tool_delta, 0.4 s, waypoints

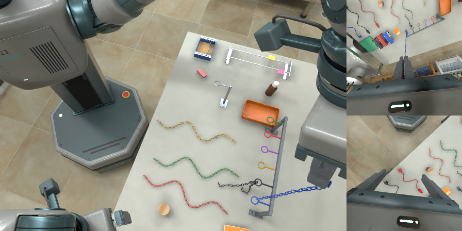R -179 619 -26, 0 100 0, 94 0 35, 128. L 202 330 56, 25 92 -30, 61 9 79, 5. Camera 797, -1 92 40, 100 1 0

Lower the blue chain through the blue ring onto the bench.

R500500500500500500500 L559512628500501500495
